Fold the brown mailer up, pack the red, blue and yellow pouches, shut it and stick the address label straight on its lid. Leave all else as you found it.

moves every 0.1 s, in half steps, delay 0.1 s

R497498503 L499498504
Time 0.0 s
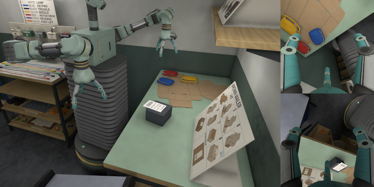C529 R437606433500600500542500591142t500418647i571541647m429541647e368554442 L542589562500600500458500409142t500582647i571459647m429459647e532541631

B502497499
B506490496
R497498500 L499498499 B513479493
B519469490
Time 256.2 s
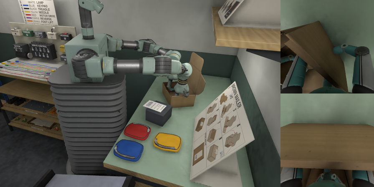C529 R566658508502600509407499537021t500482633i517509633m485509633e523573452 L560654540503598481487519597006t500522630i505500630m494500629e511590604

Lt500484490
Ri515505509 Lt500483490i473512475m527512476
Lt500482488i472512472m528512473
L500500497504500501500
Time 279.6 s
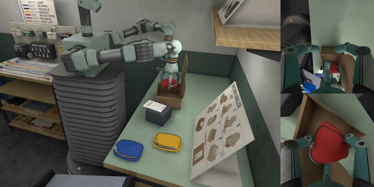C529 R547628513500600500515500599075t500455647i539523647m461523647e501559460 L548611573498599483594508534044t500530633i526485632m474485633e505560638

R497498500
hold
R497500497
hold
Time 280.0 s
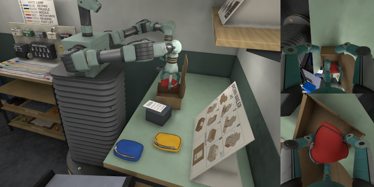C529 R547628513500600500515500599075t500455647i539523647m461523647e501559460 L548611574498599483594508534044t500530633i526485632m474485633e505560638

hold
hold
hold
R497528497500502500500
R497558497
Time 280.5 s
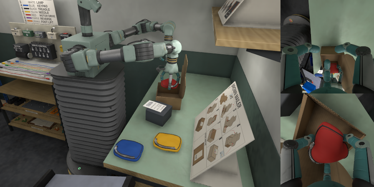C529 R547629513500600500515500599075t500455647i539523647m461523647e501559460 L548611574498599483594508534044t500530633i526485632m474485633e505560638

R497582497
R496586499
R496580499
R496574499
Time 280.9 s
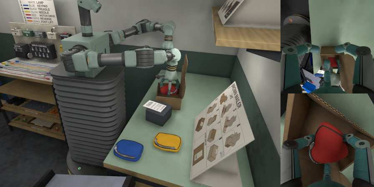C529 R547642513499600500516500599075t500455647i539523647m461523647e502566460 L548611574498599483594508534044t500530633i526485632m474485633e505560638

R496560499
R497548500
R497528500
hold
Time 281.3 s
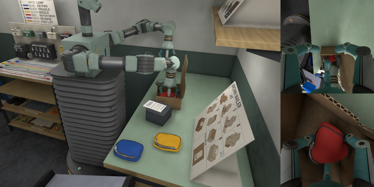C529 R547653513499600500516500599075t500455647i539523647m461523647e503574460 L548611574498599483594508534044t500530633i526485632m474485633e505560638

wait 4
R497496497
hold
hold
R497496497
hold
hold
Rt500480500i517509500m483510500
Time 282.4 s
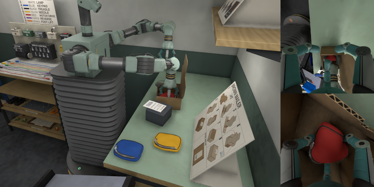C529 R547654513500600500516500599075t500455647i539523647m461523647e503575460 L548611574498599483594508534044t500530633i526485632m474485633e505560638

hold
Rt500483499i515509499m484509499
Rt500489499i510506499m490506499
Rt500492500
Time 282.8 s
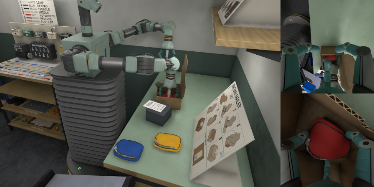C529 R547653513500600500516500599111t500436647i555532647m445532647e503575460 L548611574498599483594508534044t500530633i526485632m474485633e505560638

hold
Rt500499500
hold
hold
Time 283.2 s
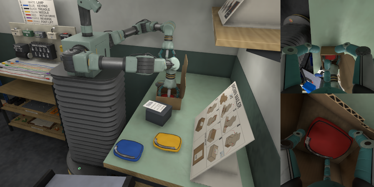C529 R547653513500600500516500599125t500429646i561535646m439535647e503575460 L548611574498599483594508534044t500530633i526485632m474485633e505560638

hold
R496474499
R496450499
R496424499
R496412499
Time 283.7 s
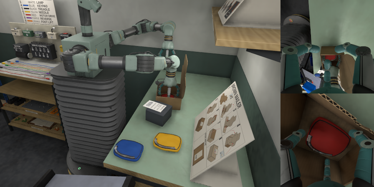C529 R547649513500600500516500599125t500429646i561535646m439535647e503573460 L548611574498599483594508534044t500530633i526485632m474485633e505560638

R496402499
R496402499
R496428499
R496462499
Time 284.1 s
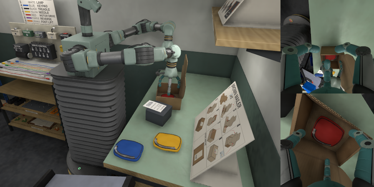C529 R547633513500600500516500599125t500429646i561535646m439535647e502563459 L548611574498599483594508534044t500530633i526485632m474485633e505560638

hold
hold
hold
hold
R472490452500480500500t500497500i503502500m497502500
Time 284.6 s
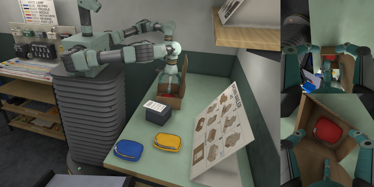C529 R546630513500600500516500599125t500429646i561535646m439535647e502560459 L548611574498599483594508534044t500530633i526485632m474485633e505560638

R448480405500460500500t500492501i510506500m490506500
R430474367501444499500t500492501
R423474360501440499500t500493500m494503500
R423478360500440500500
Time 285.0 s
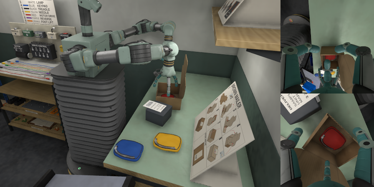C529 R539628498500600500493500600142t500421647i570541646m429541646e497557445 L548611574498598483594508534044t500530633i526485632m474485633e505560638

R423480362499444501500
R423484362499446501500e417478382
R421488361499448501500e407480386
R423492360499450501500e401484395
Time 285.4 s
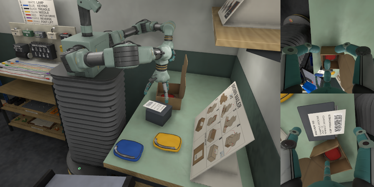C529 R524625471501600500457500590142t500418647i571541646m429541647e480551417 L548611574498598483594508534044t500530633i526485632m474485633e505560638

R421498358499452501500
R423500360499452501500
R423500360500452500500
R424500361499452501500
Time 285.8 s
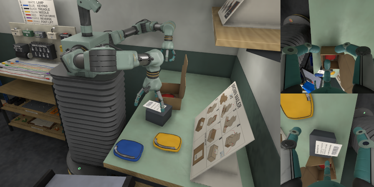C529 R513625449501600500436500577142t500418647i571541646m429541647e466550403 L548611573498599483594508534044t500530633i526485632m474485633e505560638

R423500360499454501500
R423500362499454501500
R423500362500452500500
R424502361499452501500
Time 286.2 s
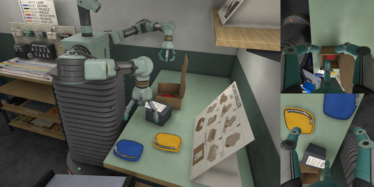C529 R498625422501600500415500553142t500418647i571541646m429541647e437554388 L548611573498599483594508534044t500530633i526485632m474485633e505560638

R427508367499454501500e387556466
R442540397499464501500
R462568433499476501500
R480562469
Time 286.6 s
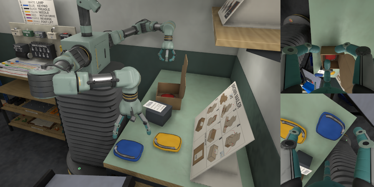C529 R488631403500600501405500533142t500418647i571541646m429541647e421564383 L548611573498599483594508534044t500530633i526485632m474485633e505560638

R493534490
hold
R499498501
hold
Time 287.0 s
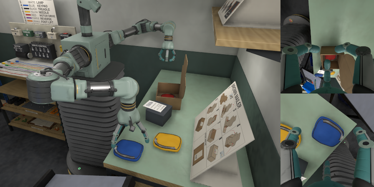C529 R487636402500600500405500531142t500418647i571541646m429541647e420566383 L548611573498599483594508534044t500530633i526485632m474485633e505560638

R497502500
R497534503500502500500
R494568506500506500500
R493584507500506500500
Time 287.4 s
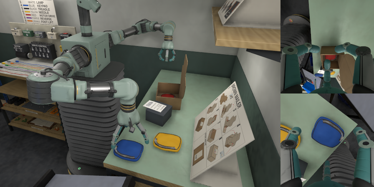C529 R487639402500600500405500531142t500418647i571541646m429541647e420566383 L548611573498599483594508534044t500530633i526485632m474485633e505560638

R494578506
R496564504
R497550503
R497532500
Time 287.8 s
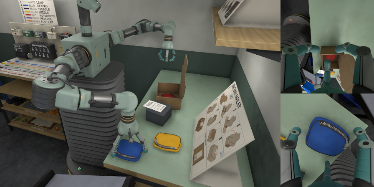C529 R487653402499600500406499533142t500418647i571541646m429541647e423571382 L548611573498599483594508534044t500530633i526485632m474485633e505560638

hold
hold
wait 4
R499498504
hold
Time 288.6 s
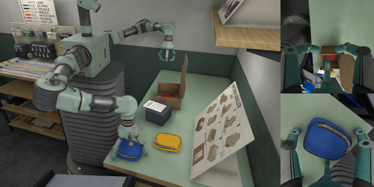C529 R486655402500600500406500534142t500418647i571541646m429541647e423572382 L548611573498599483594508534044t500530633i526485632m474485633e505560638

hold
R500496503
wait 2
Rt500504500i497498500m502499500
Rt500509503i488493504m510494503
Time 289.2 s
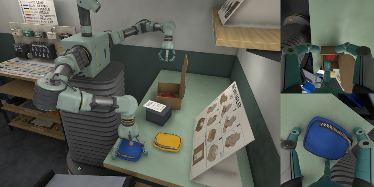C529 R487655403500600500406500534142t500419647i570541646m429541647e424572382 L548611573498599483594508534044t500530633i526485632m474485633e505560638

Rt500513503i485491504m514492504
Rt500513503i485491503m514492503
Rt500509501i488493501m511494501
Rt500509501i486492501m511493501
